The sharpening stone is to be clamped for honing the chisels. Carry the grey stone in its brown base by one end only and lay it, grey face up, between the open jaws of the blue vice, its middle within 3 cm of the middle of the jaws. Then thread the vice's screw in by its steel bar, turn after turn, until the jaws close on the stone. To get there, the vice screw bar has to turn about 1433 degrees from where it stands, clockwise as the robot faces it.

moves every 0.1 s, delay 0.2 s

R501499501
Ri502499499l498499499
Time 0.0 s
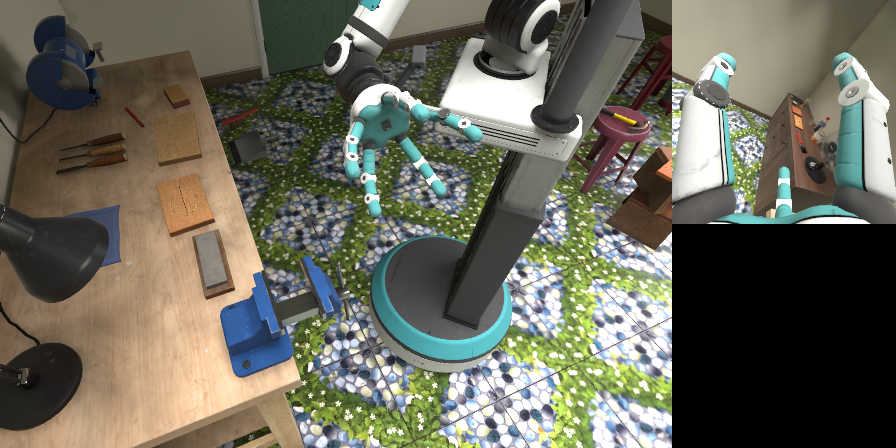C550 R522590354532507406412539473158t500410647i585472647m553573647r447573647l415472647e562512451

Ri510497495l490497495
Ri519494489l481494489
Ri518494489l482494489
Ri516495489l484495489
Ri512496491l488496491
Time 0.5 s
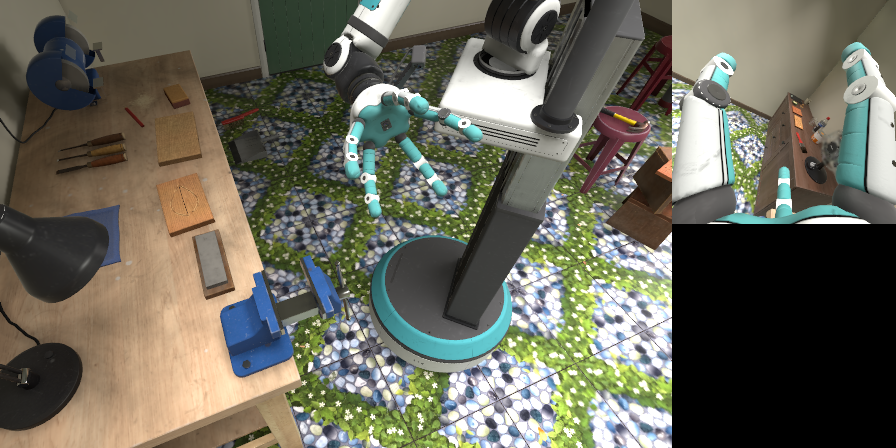C550 R522590354532507406412539473158t500410647i598468640m553573647r447573647l402468640e562512451

hold
hold
R500500501
R494502504502502500500t500504500m498497500r502497500
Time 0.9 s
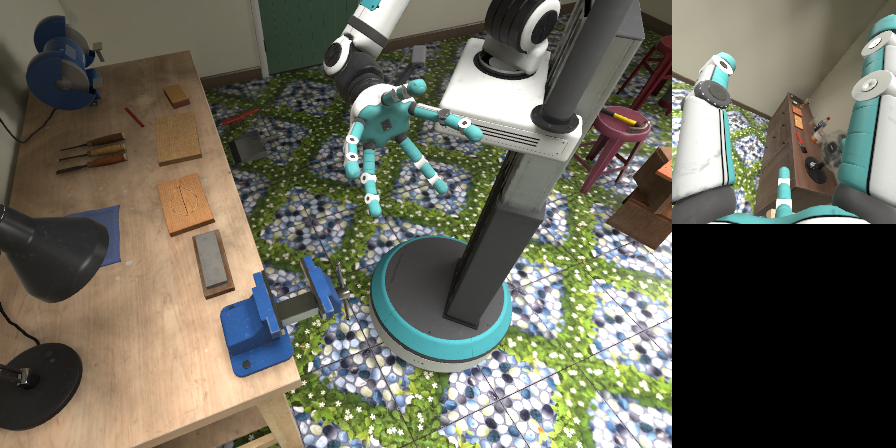C550 R522590354532507406412539473158t500410647i612463630m553573647r447573647l388463630e562512451

R486506507505505500500t500507502i499500501m496495502r504495502l501500501
R476510511508509501500t500501500i500500499m500499500r500499500l500500499
R468513513511511501500t500501500m500499500r500499500
R462516515512512500500t500510502i498501501m494492502r506492502l502501501
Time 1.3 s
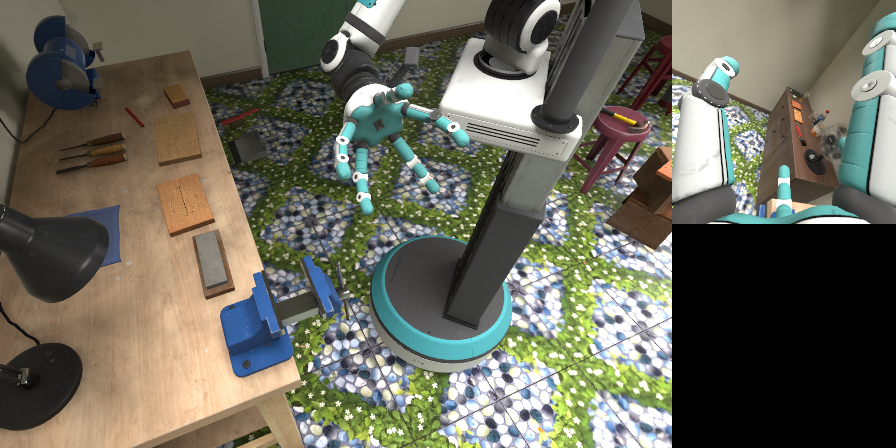C550 R518592355527512405411540479155t500415648i613463629m550569648r450569648l387463629e562512452

R458518517513513501500t500500499i502500498m500501499r500501499l498500498
R456519517513514501500t500502500m499499500r501499500
R457519517513515501500t500494498i506498494m503504498r497504498l494498494
R457519517513515501500t500497499
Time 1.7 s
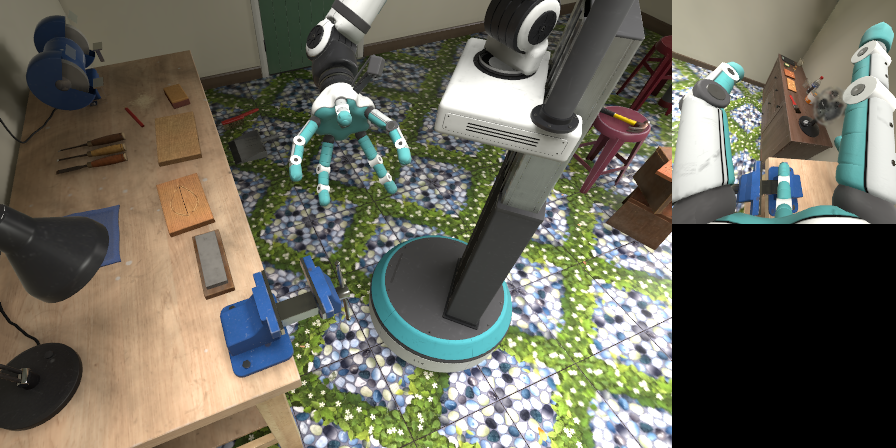C550 R500601362509530405409540504149t500418648i608465633m548567648r451567648l392465633e561512455

R458519516512514501500i504498496l496498496
R457519516511514501500
R457520516511514501500i504499496l496499496
R458520516510514501500
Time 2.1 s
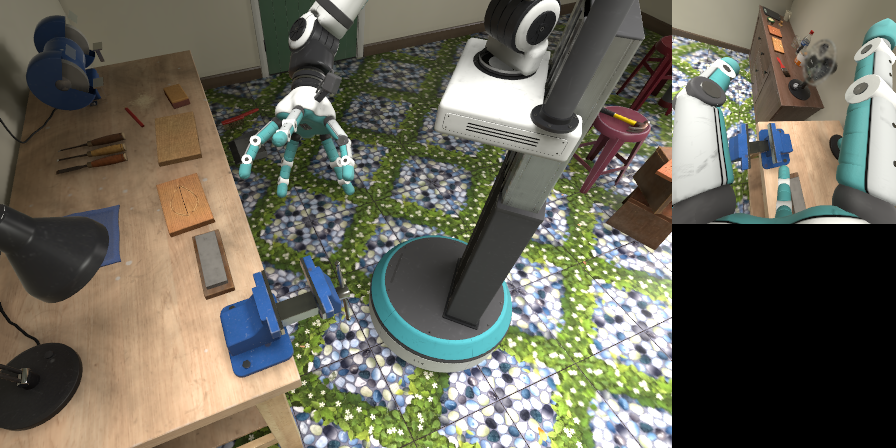C550 R482609368492545411411537527155t500414647i610464632m550569647r450569647l390464632e557513455

R458520516510513501500
R458520516510513502500l498499498
R457520516509514502500
R458520516508514503500l497499497
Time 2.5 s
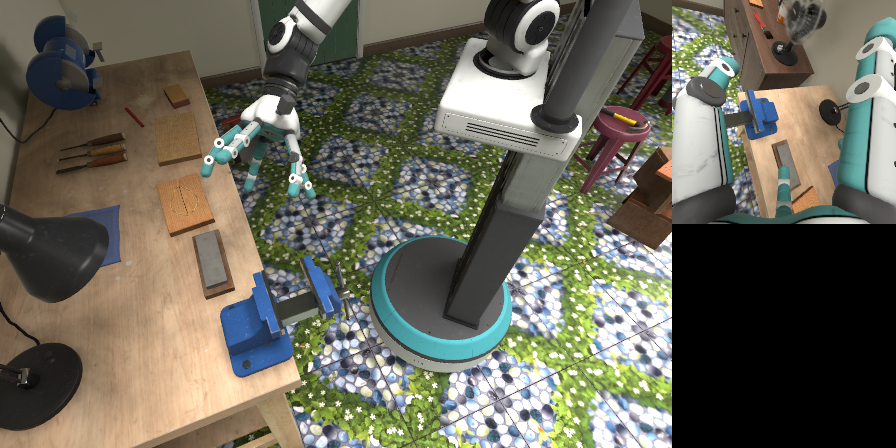C550 R459620376473559424420529552156t500414646i611464631m551570646r449570646l389464631e551517454

R458521515508513503500
R458521515508513503500
R458521515507513504500
R459522515507513504500
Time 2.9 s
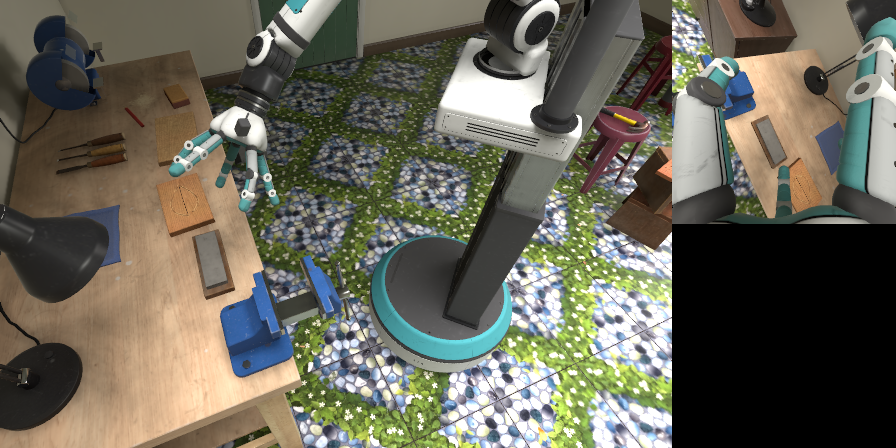C550 R442628382459566437429521568156t500414646i611464631m551570646r449570646l389464631e542524451

R459523515506513504500
R459522515505513505500
R459523515505513506500
R459524514505513507500
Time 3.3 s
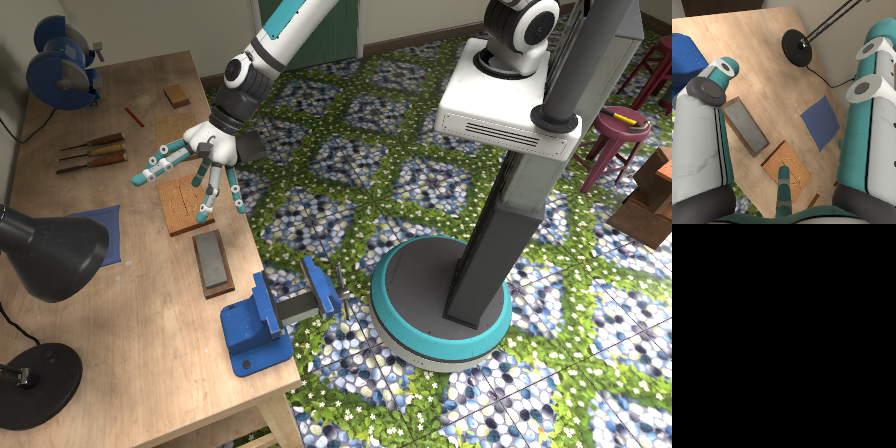C550 R420640390443569455445509583156t500414646i611464631m551570646r449570646l389464631e533534448

R461524513504512506500
R470518510503509505500
R479511507502506504500
R485508505501504504500
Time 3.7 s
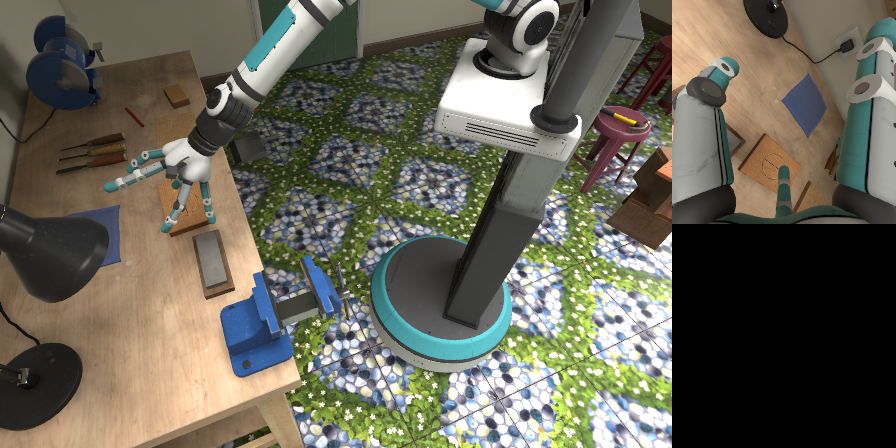C550 R402651396431566471461499592156t500414646i611464631m551570646r449570646l389464631e524548445

R487509505501504504500
R486510506501504504500
R481515508500505505500
R475520510500507507500
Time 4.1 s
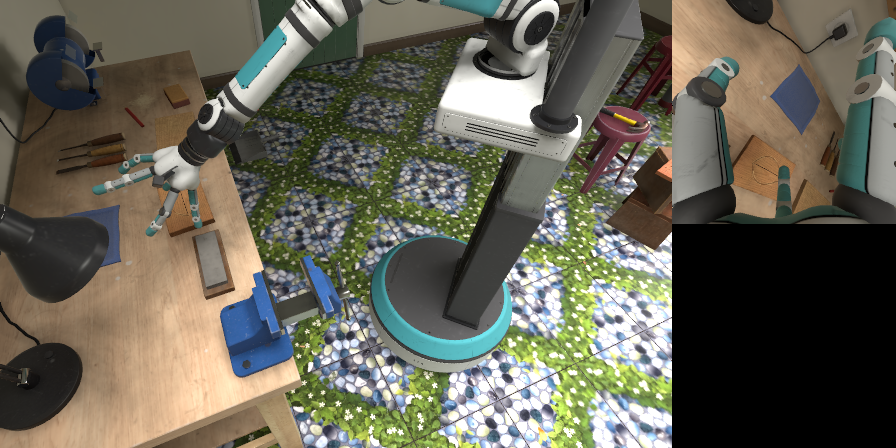C550 R394655399426563478467495594156t500414646i611464631m551570646r449570646l389464631e520557444

R477520509501507506500
R483516507501505505500
R490509505500503504500
R496504503
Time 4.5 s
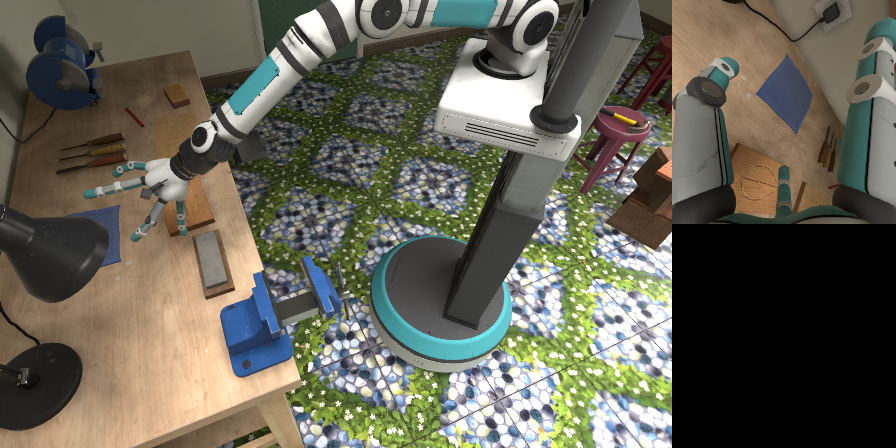C550 R383664403420558485477492597156t500414646i611464631m551570646r449570646l389464631e515571442

R500500501
R502500501
hold
hold
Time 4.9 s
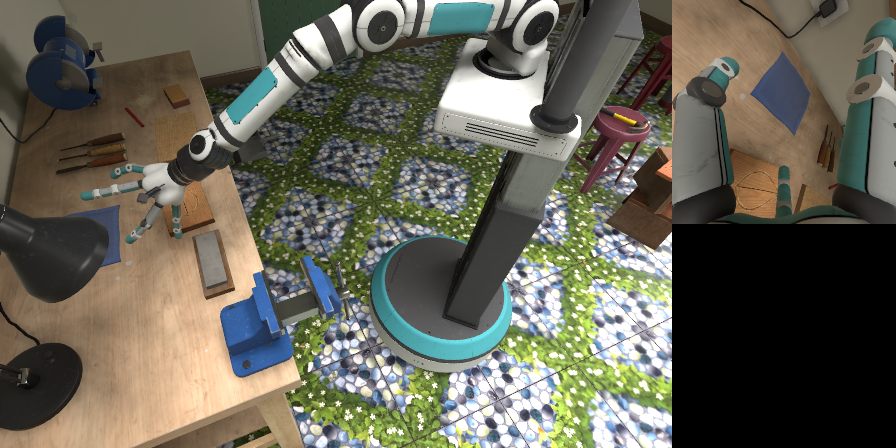C550 R380666403418556487479492597156t500414646i611464631m551570646r449570646l389464631e514578442

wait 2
R503508500
R503518498
R504525499
R504524502500500499500
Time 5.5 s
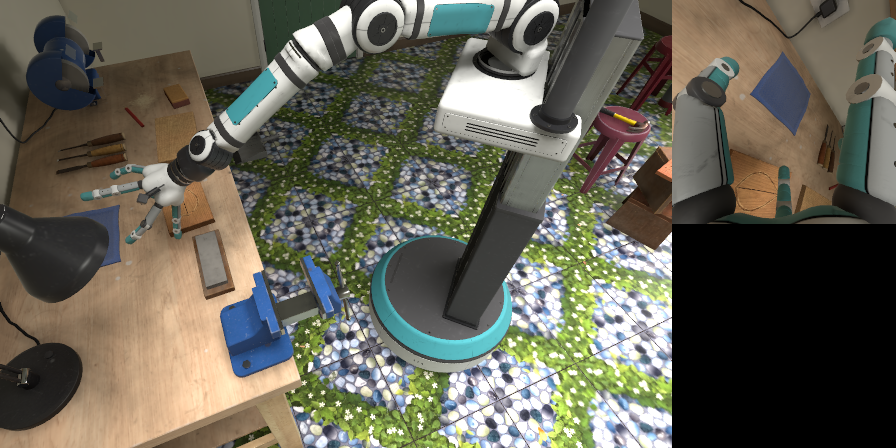C550 R380667403418556487479492597156t500414646i611464631m551570646r449570646l389464631e514579442

R507517507501500498500
R510508511501501498500
R513503513501501497500
R516502514502501496500
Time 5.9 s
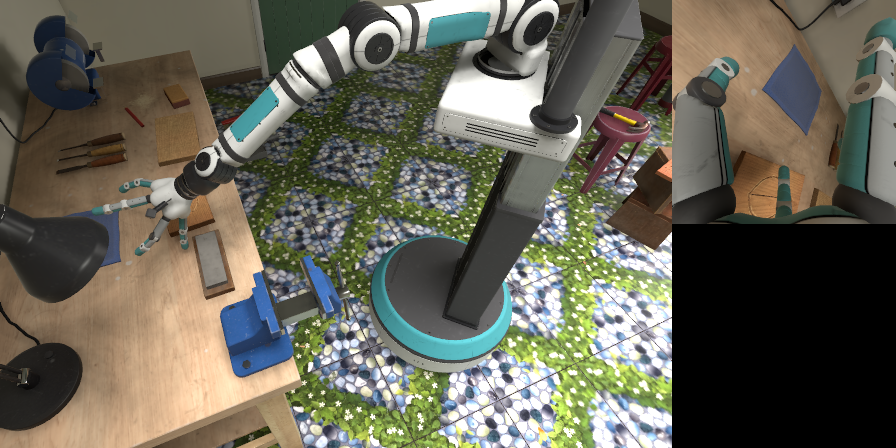C550 R381678404419557487478491597156t500414646i611464631m551570646r449570646l389464631e513586442

R521502516502501494500l497500497
R524502518502501494500
R522501516502501495500l496499496
R518501512501500496500l496499496
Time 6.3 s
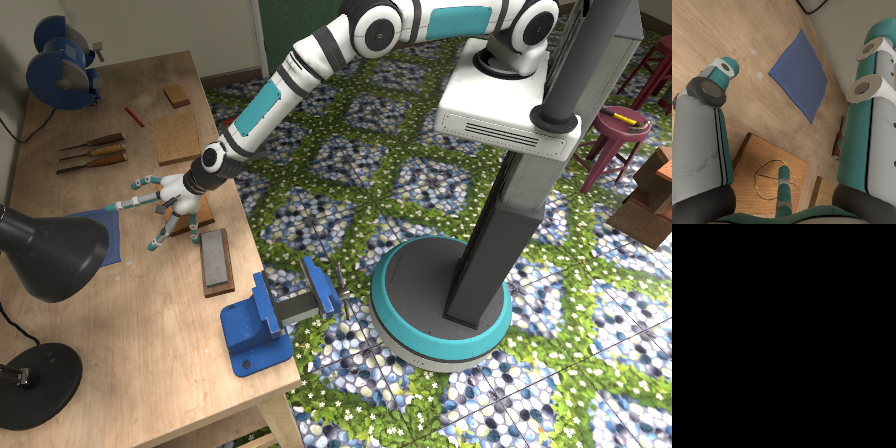C550 R387680409422562490480490597156t500414646i611464631m551570646r449570646l391464632e513580443

R510496508496500496500
R504491507492499495500l494499495
R503485504488498494500
R506484501485497493500l496499496
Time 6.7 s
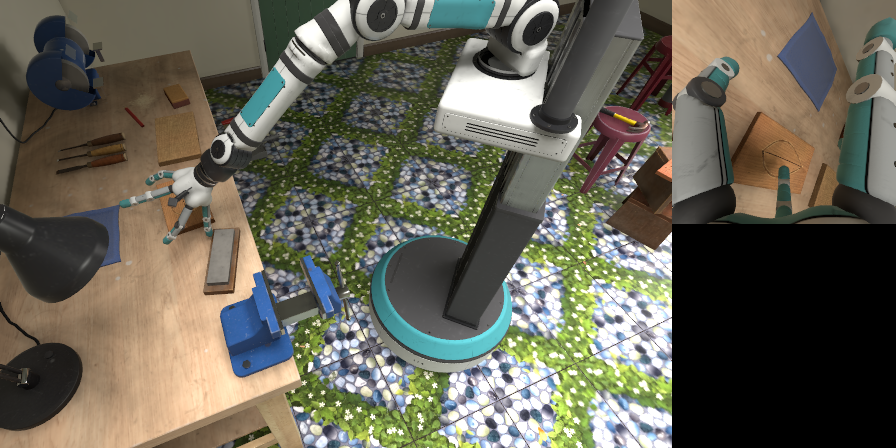C550 R393680414426567490480493598156t500414646i611464631m551570646r449570646l392465634e514573445

R509484498485497491500
R513487495486497489500l498499498
R517489492487496487500l498499498
R520492489488496487500l497499497
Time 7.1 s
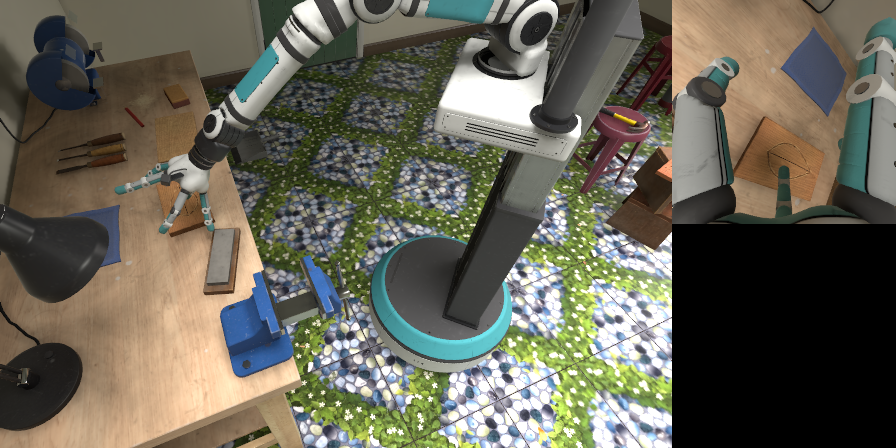C550 R394674414434571473477514596156t500414646i611464631m551570646r449570646l389464631e514567451

R521493488489496486500
R523495486490495485500
R524498486492495484500
R525501487494496484500
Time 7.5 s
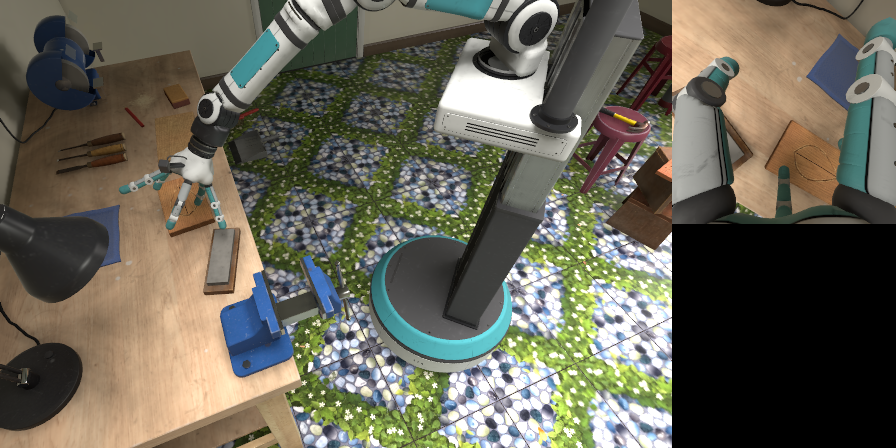C550 R402671408451576457477536590156t500414646i611464631m551570646r449570646l387464629e514564454

R526503488496497483500
R527505490497497482500
R526507493498497482500
R524510497499497483500
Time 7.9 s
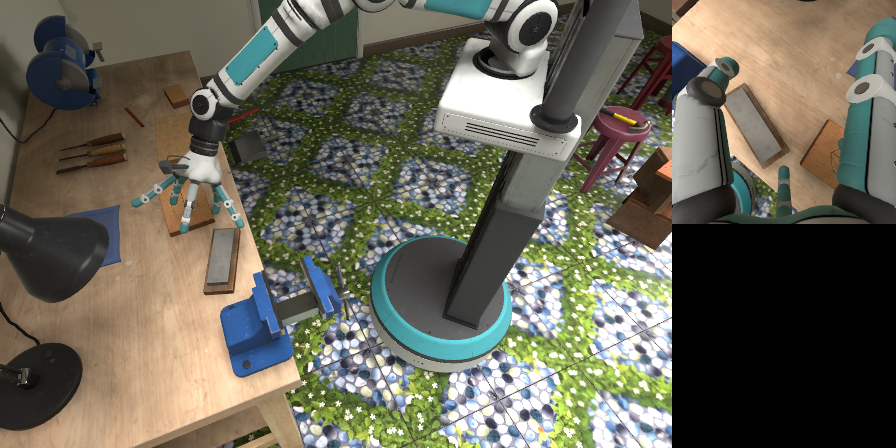C550 R413672402473581448483550585156t500414646i611464631m551570646r449570646l387463629e514565454

R520509501501498486500
R515507503501499489500
R510504502501500493500
R506502502
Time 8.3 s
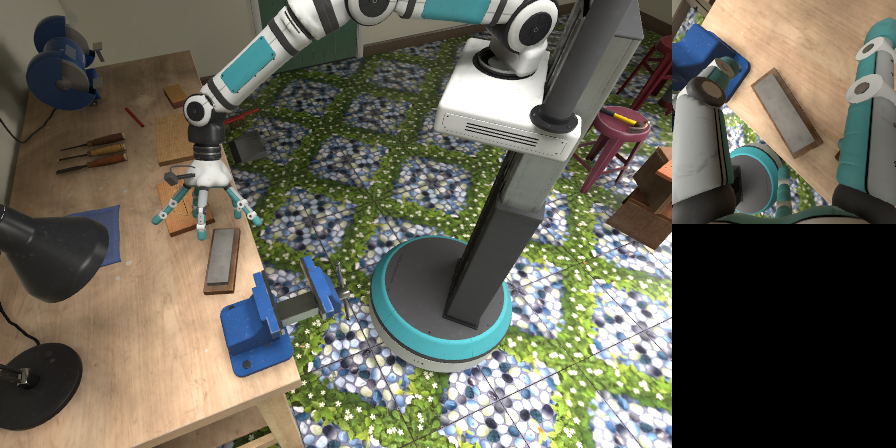C550 R423676401496584446493553584156t500414646i611464631m551570646r449570646l387463629e512571454

R503499501500500499500
hold
hold
hold
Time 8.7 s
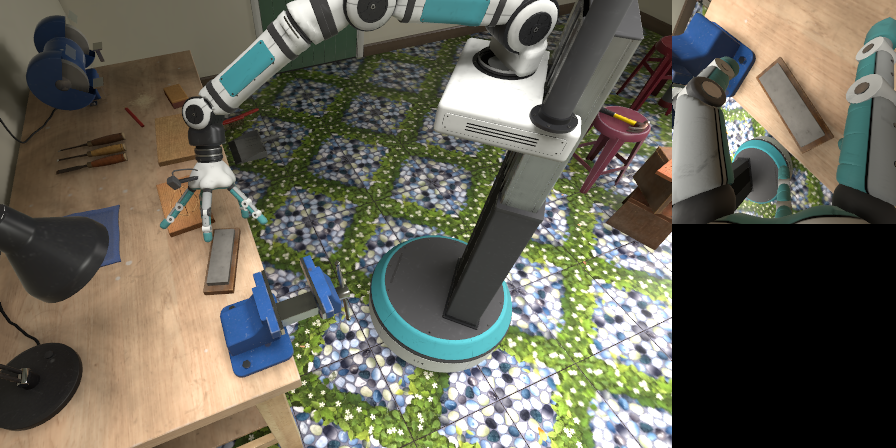C550 R426678401502585447496553585156t500414646i611464631m551570646r449570646l387463629e512573454

hold
hold
R503497500
hold
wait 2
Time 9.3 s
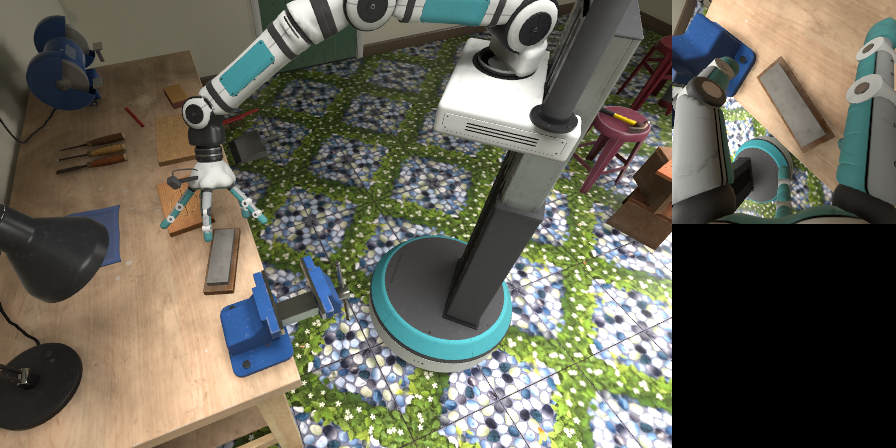C550 R426677401502585447496553585156t500414646i611464631m551570646r449570646l387463629e512573454

R500507497500499500500t500503500i502499498m498497500r502497500
R498517493500498500500t500505500m497496500r503496500
R498524492500498500500t500505500m497496500r503496500
R498524494t500503500m497496500r503496500
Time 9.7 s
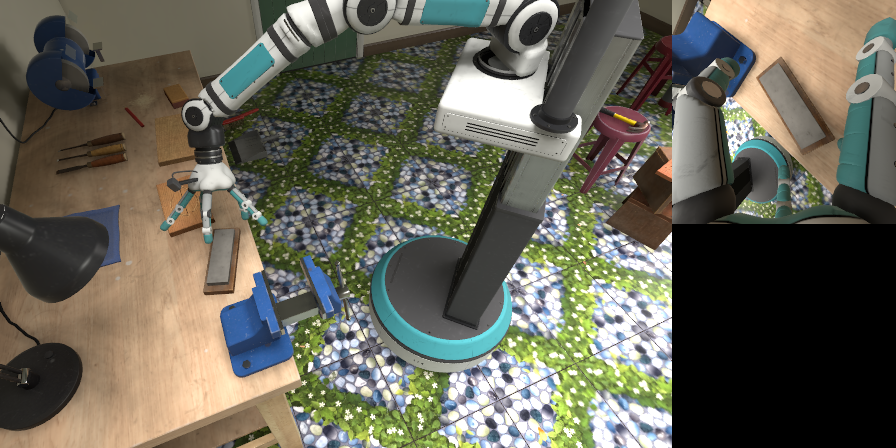C550 R426680400503585447496553585152t500416647i611464631m549568647r451568647l387463629e511574453

R500521497t500502500m497496500r503496500
R501516499t500502500m497496500r503496500
R502510500t500503500m497496500r503496500
R502505500t500503500m497496500r503496500
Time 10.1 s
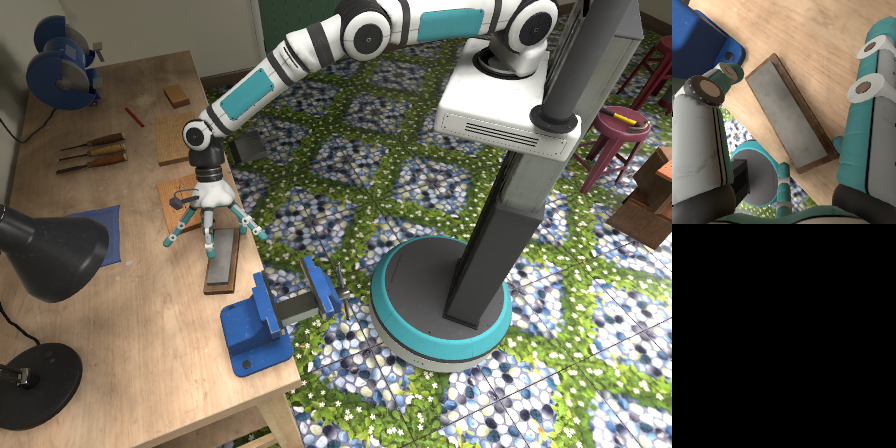C550 R425690397504585447495553585140t500421647i611464631m546563647r454563647l387463629e510587452

R501502501t500503500m497496500r503496500
R501501501t500503500m497496500r503496500
R502500501500499500500t500504500m497496500r503496500
R502500500t500504500m499500500r501500500
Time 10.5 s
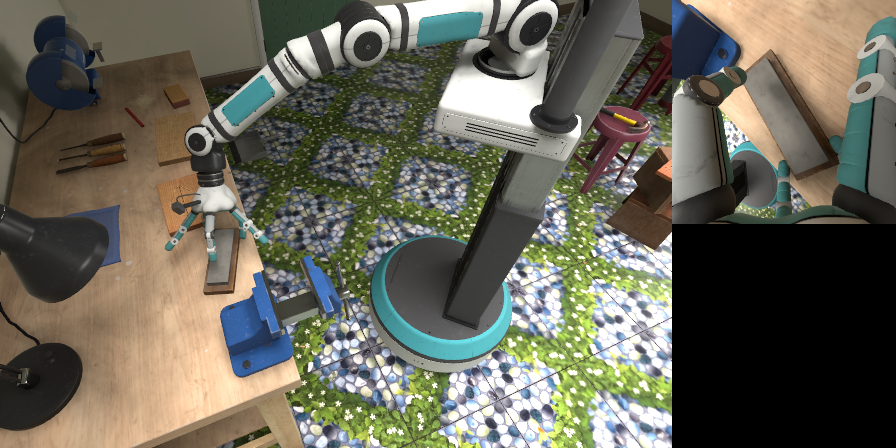C550 R425693397503585447494553585130t500424647i611464631m543558646r458558647l387463629e510590452

Rt500504500m500501500r500501500
Rt500504500
R502499501t500504500
Rt500503500
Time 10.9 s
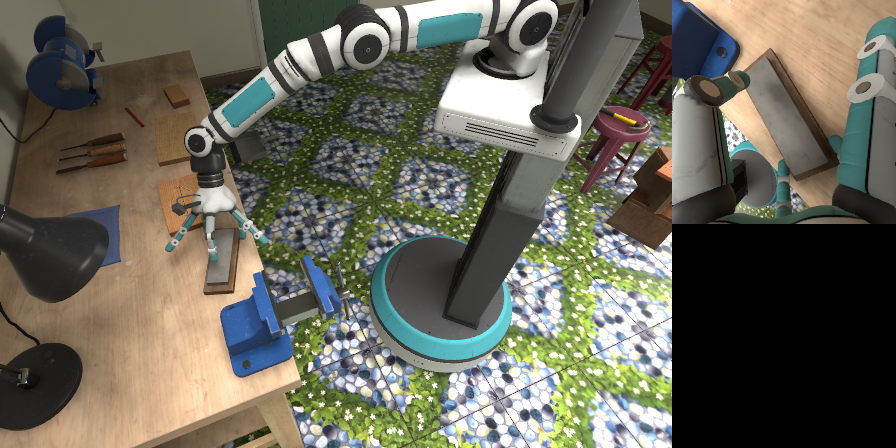C550 R425693397504585448494553585126t500430647i611464631m542558646r458557646l387463629e510592452

Rt500503500
hold
Rt500502500
hold
hold
Rt500501500
hold
hold
Rt500501500
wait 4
Rt500498500
Rt500502501i501500499m496495501r504495501l502500501
Rt500510500i499500501m492489501r508489501l506502505
Rt500519498i496501504m487483500r513483500l506502505
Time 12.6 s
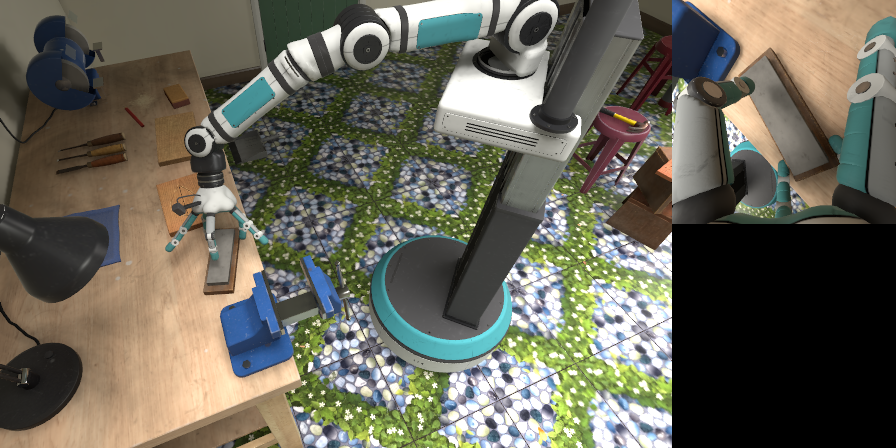C550 R425693397504585447494553585122t500436647i611464631m542558646r458557646l387463629e510592452

Rt500518497i494502505m487484499r513484499l506502505
Rt500513498i493502506m486486499r514486499l506502505
Rt500514497i494502505m481483497r518484497l506502505
Ri495502504l506502504
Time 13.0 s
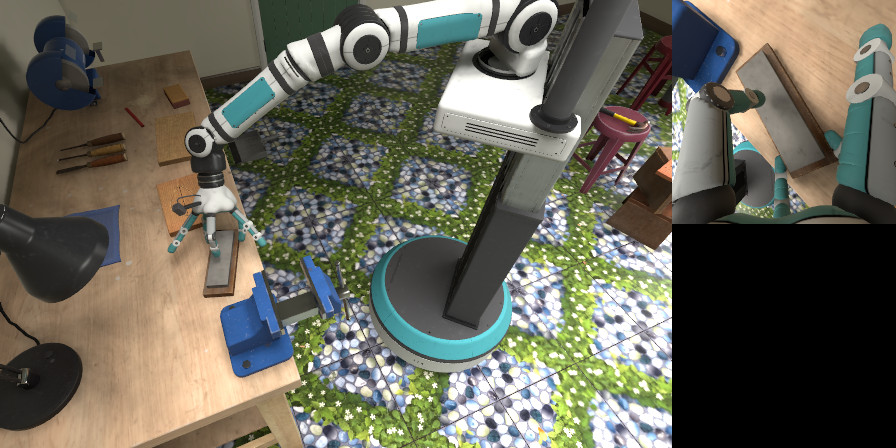C550 R425694397504585447494553585096t500454645i606465635m541546647r460546647l394465634e510592452

Rt500506498m482488497l506502504
Rl506502504
R502497500l507502504
R502492500l507502504
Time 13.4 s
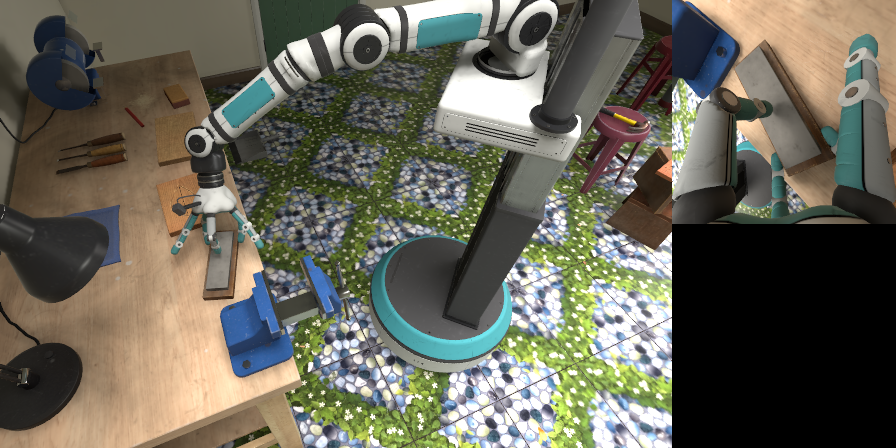C550 R425694397504585447494553585080t500466642i601467639m540538646r460538646l401468640e510592452

R502486500l506502503
R502477499i499500500l505502502
R502469497
R503461494
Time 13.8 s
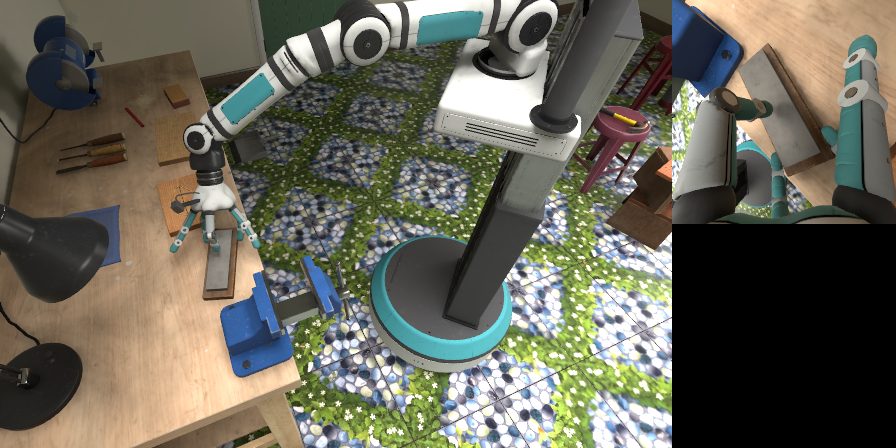C550 R425690397504585447494553585080t500466642i600468640m540538646r460537646l408470644e510589452

R504455491i496501502
R505453486500499500500i494502503
R506456480501497500500i494502503
R508463472502496501500i495502503
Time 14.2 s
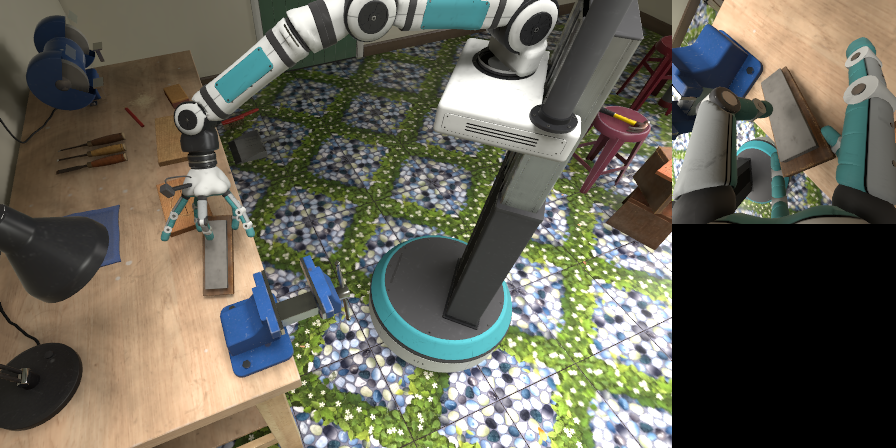C550 R425673393504585447494553585080t500466642i597468641m540537646r460537646l411471645e512576451

R511469466502495501500i495502502
R518470467502494501500
R524467473503494500500
R529463482502495500500
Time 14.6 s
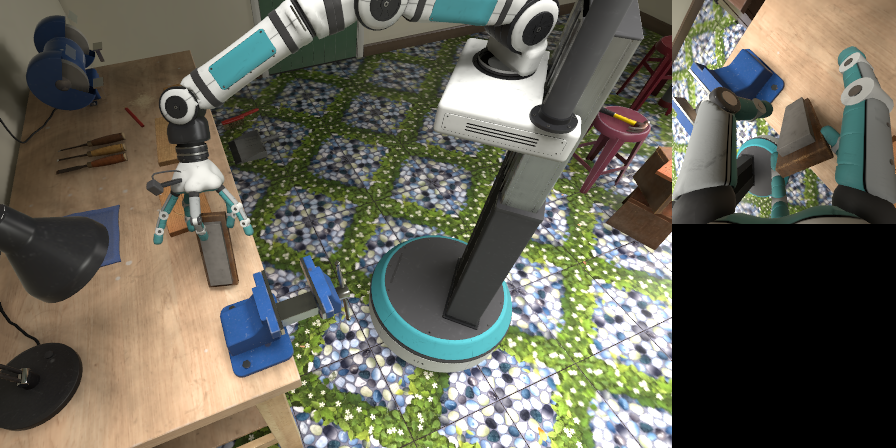C550 R429659380506586450488551585080t500466642i590471645m540537646r460537646l411471645e515568445

R532463490502495501500
R534463494502495501500
R534463494502495500500
R534465491503495500500t500499501
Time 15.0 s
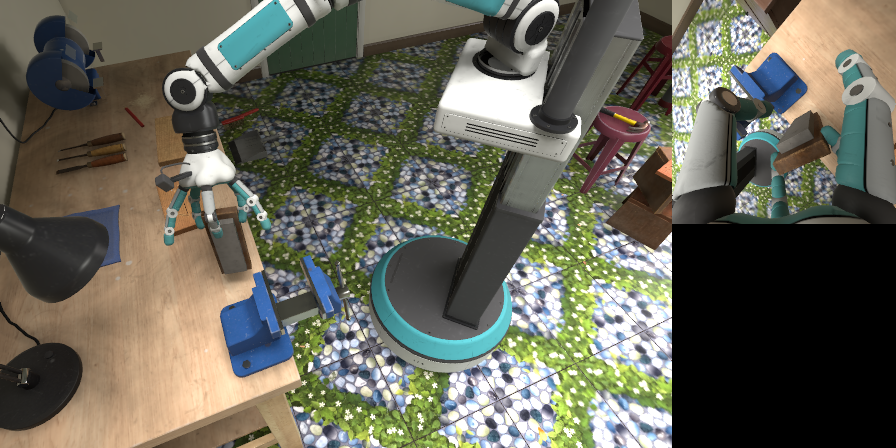C550 R440646373509588453481548586080t500466642i589471645m540537646r460537646l411471645e522554441

R533465488503495500500
R533467483502495500500
R533470479502495500500
R531477473502496501500t500501500
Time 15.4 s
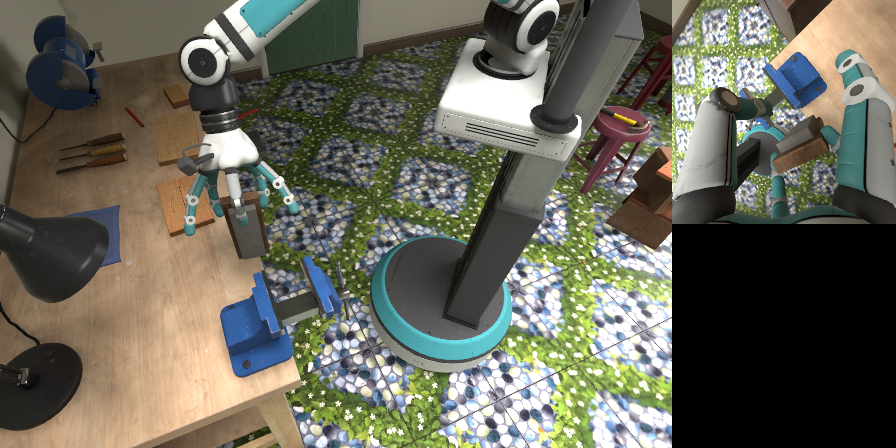C550 R454632369512589456475545586080t500465643i589471645m540537646r460537646l411471645e532539440

R530484467502496501500
R529491463502496500500
R527495461502497500500
R524498464501498500500
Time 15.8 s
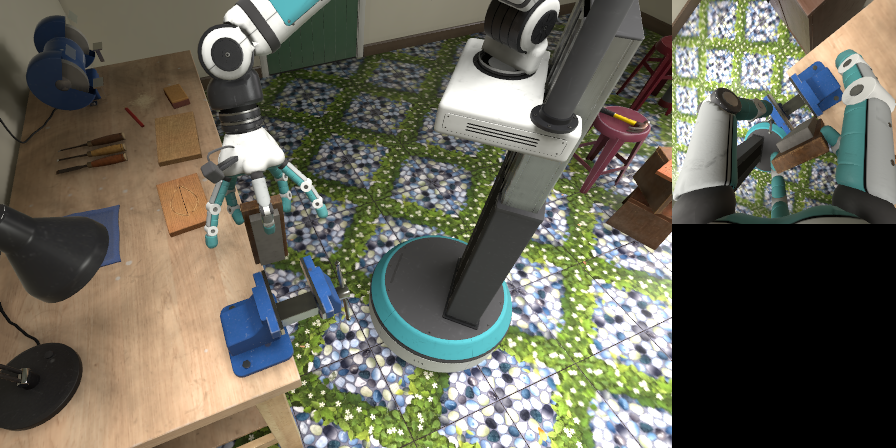C550 R469622355514591460468542585080t500465643i589471645m540537646r460537646l411471645e540533436

R521499469
R517499475
R513499481
R508499488
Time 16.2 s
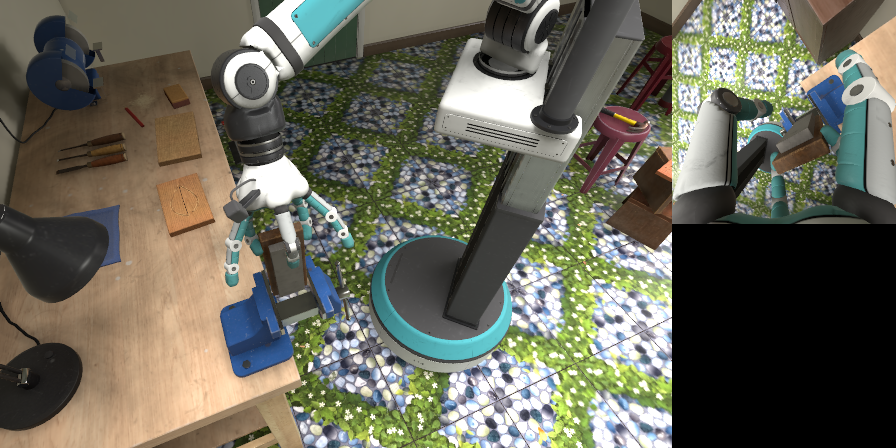C550 R479622340515591462466541585079t500466643i589471645m540537646r460537646l411471645e544535429

R505499494
R502498498
hold
hold
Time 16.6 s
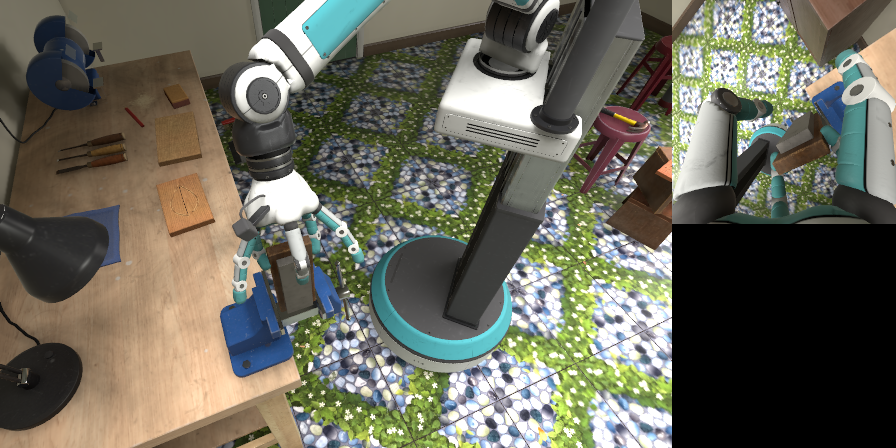C550 R481623335515591461466541585079t500466643i589471645m540537646r460537646l411471645e545536426

hold
hold
hold
hold
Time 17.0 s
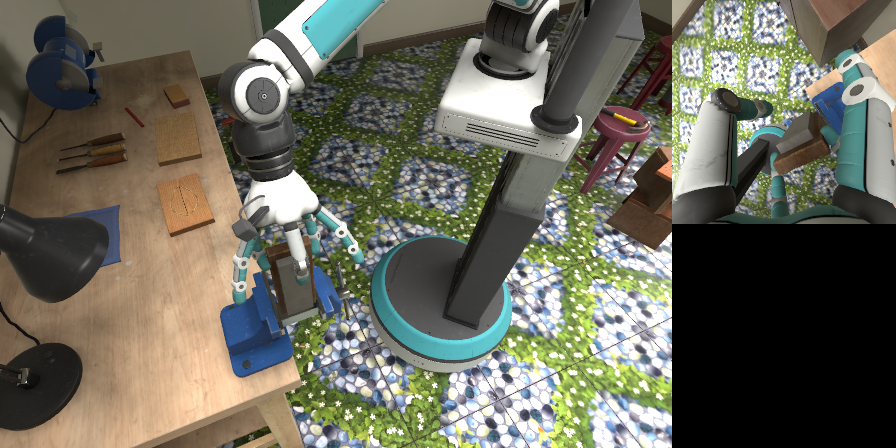C550 R481623335515591461466542585079t500466643i589471645m540537646r460537646l411471645e545536426

hold
hold
hold
hold
